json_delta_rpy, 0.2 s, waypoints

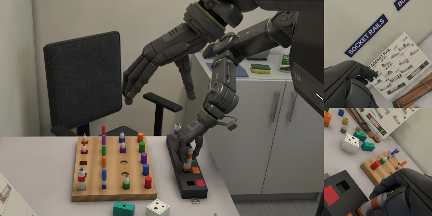R 366 -143 78, 0 1 -100, 97 24 0, 15, tips 13 23 105, 20 50 106, 6 52 105, -8 34 53, -18 33 48. L 529 266 465, 0 0 -100, -100 0 0, 81, tips 13 10 103, 18 -89 104, 3 -90 105, -11 -90 102, -24 -88 86. Base. Camera 621 836 720, -15 -89 -43, -99 13 7

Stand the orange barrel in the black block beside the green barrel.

{"right": {"position": {"x": 0.0, "y": 0.4, "z": -6.5}, "grip": 0.01, "thumb": {"thumb_x": -0.2, "thumb_y": 3.8, "thumb_z": -0.5}, "index": {"index_x": -0.8, "index_y": -2.1, "index_z": -0.7}, "middle": {"middle_x": 0.0, "middle_y": -1.3, "middle_z": -0.4}, "ring": {"ring_x": -0.1, "ring_y": 0.1, "ring_z": -0.2}, "little": {"little_x": 0.2, "little_y": 0.0, "little_z": -0.1}}, "left": {"position": {"x": 0.1, "y": 0.0, "z": -0.1}, "rotation": {"roll": -0.1, "pitch": 0.0, "yaw": 0.0}}, "base": {"forward": 0.0, "left": 0.1, "turn_left": 0.0}}
